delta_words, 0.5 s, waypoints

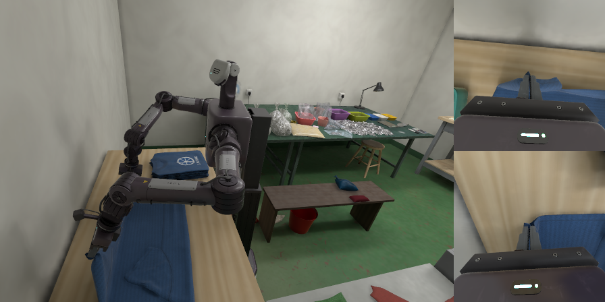R -454 782 1013, -17 99 -4, 95 17 25, 3. L -372 672 507, -45 88 -12, -26 1 97, 3. Base. Camera 852, 4 46 89, 100 -9 0

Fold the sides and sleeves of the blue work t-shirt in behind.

R right 30 up 2 away 7 tipnear 2 tipleft 9 open 1 L right 88 down 2 away 22 tipnear 1 tipleft 5 close 3 B500500500
